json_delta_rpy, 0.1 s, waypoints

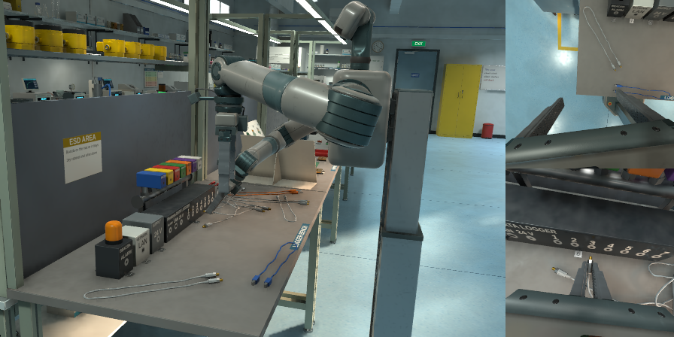R 606 -171 850, 56 -2 -83, -2 -100 0, 13. L 334 499 1148, 0 0 -100, 20 -98 0, 128. Base. Camera 20 1524 1405, 23 -95 -21, -97 -24 4

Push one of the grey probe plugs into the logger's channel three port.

{"right": {"position": {"x": 13.9, "y": 0.9, "z": 0.3}, "grip": 0.00}, "left": {"position": {"x": 0.5, "y": 0.1, "z": -0.2}}}
